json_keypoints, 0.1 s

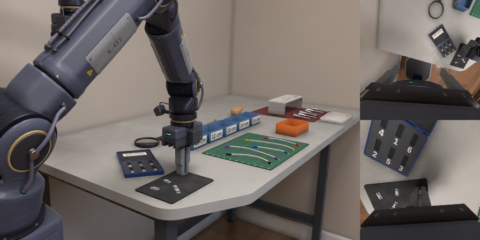R 500 -287 16, 0 0 -100, 98 -22 0, 7. L 446 6 288, 0 0 -100, 0 -100 0, 110. Camera -301 -672 358, 87 43 -23, 44 -90 1
{"right": {"points": [499.9, -286.6, 136.2, 486.4, -283.9, 16.2, 512.7, -289.8, 16.2]}, "left": {"points": [446.1, 5.5, 407.8, 445.9, -59.4, 287.8, 445.8, 70.6, 287.9]}}

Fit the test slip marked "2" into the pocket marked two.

{"right": {"points": [499.4, -286.3, 139.7, 487.2, -284.0, 19.7, 511.1, -289.3, 19.7]}, "left": {"points": [445.9, 5.6, 407.8, 445.9, -59.3, 287.8, 445.8, 70.7, 287.8]}}
